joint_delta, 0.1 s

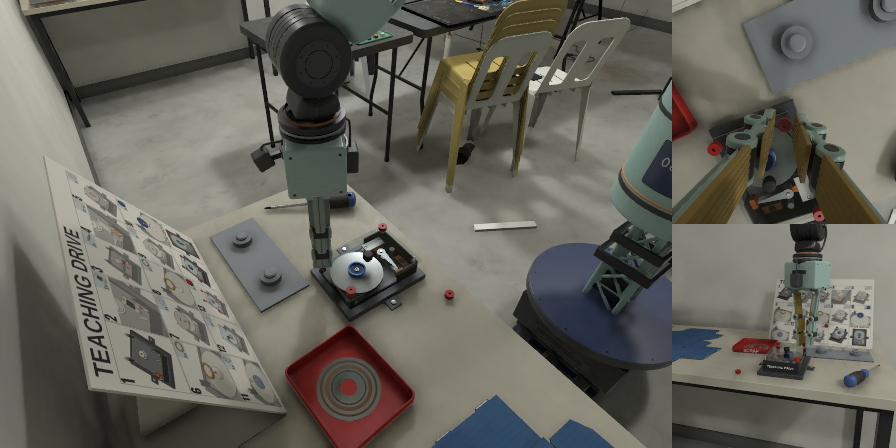R joints 14 57 76 0 48 -165, 949 -226 853, 0 0 -100, -47 -88 0, 23. Torso joints 130. Base. Camera 1180 197 1360, -39 -62 -68, -84 55 -3

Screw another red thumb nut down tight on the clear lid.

R500500500500500474485 B500500500
